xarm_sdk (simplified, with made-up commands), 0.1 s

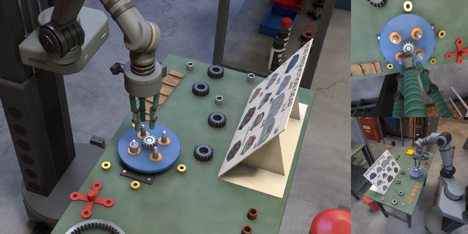R 455 -242 128, 1 0 -100, 53 -85 0, 32. Base. Camera 854 -1175 1135, -22 68 -70, 94 34 3
arm.set_servo_cartesian([455.1, -242.3, 128.4, 179.8, -0.4, 32.2])
arm.set_gripper_position(210)
base.move(0.0, 0.0, 0.0)

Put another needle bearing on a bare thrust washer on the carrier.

arm.set_servo_cartesian([478.3, -196.0, 120.0, 179.9, -0.1, 36.2])
arm.set_gripper_position(250)
base.move(0.1, -0.1, 0.0)
